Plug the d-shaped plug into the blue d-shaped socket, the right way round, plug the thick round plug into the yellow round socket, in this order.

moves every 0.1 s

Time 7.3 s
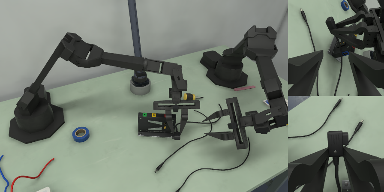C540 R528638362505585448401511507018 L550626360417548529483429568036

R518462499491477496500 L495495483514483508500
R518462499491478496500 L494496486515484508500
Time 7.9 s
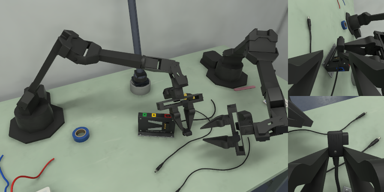C540 R535634361521580444403507475018 L548627355408534519477414546036

R506468500
R504469500498496494500
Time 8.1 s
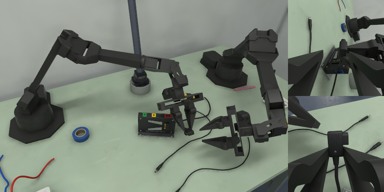C540 R536634361523579443405506470018 L547628354407533517477412542036

hold
hold
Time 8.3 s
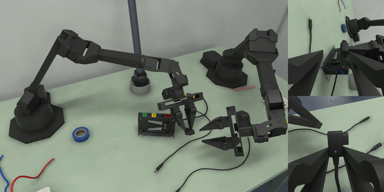C540 R536634361524579443405507470018 L547628354407532517477412542036

hold
L496473503496498504500
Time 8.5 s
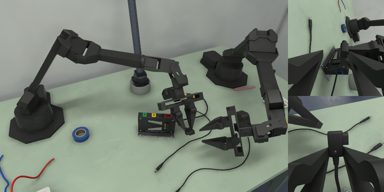C540 R536634361524579443405507469018 L547628354407532517477412541036

L492463506495498506500
L487459509494497507500
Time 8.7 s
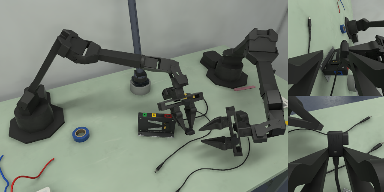C540 R536634361524579443405507469018 L546628355406530515478411540036

L483458510494498507500
L481466509
